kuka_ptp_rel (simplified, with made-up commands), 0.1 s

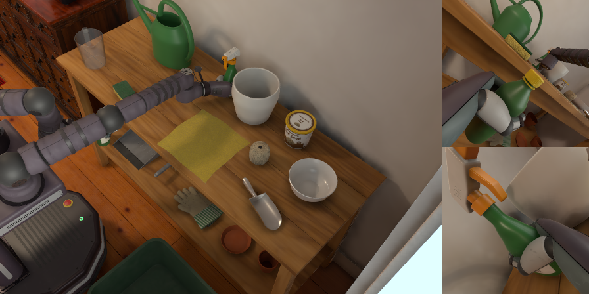R joints 10 76 25 26 44 -26 -1, 996 -306 877, 95 26 -18, 27 -96 0, 0, tips 17 43 135, 21 59 138, 4 57 138, -12 69 135, -28 81 120. L joints -60 85 -26 136 12 -102 102, 460 -92 735, 26 -95 -17, -97 -26 -2, 6, tips 15 -25 138, 21 -49 140, 4 -42 137, -12 -46 133, -29 -68 120. Torso joints 394. Camera -29 -1220 2106, 45 43 -79, 71 -70 2

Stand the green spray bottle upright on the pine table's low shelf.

L: GRIP(0.0)
